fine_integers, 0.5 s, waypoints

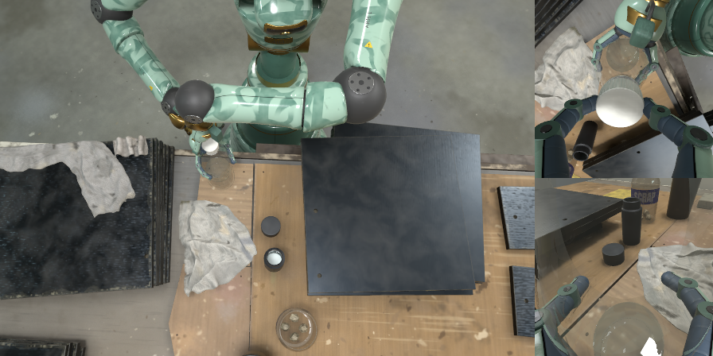R 332 -115 105, 75 60 -27, 63 -78 3, 51, tips 0 -31 96, 0 32 96. L 318 -125 213, 0 0 -100, -82 57 0, 25, tips 0 16 95, 0 -20 95. Camera 625 4 978, -30 -2 -95, -5 100 0
33188,-11545,10500,-21025,-7668,-16105,5145,0,-3068,9613,0,3167,9635,31831,-12533,21316,-14487,27858,-49,2507,0,1569,9506,0,-2028,9513

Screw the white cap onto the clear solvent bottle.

33041,-11835,10432,-20979,-7748,-16037,8320,0,-5068,9602,0,5284,9549,31894,-12526,21375,-14420,27895,-28,6832,0,4437,9516,0,-4730,9531
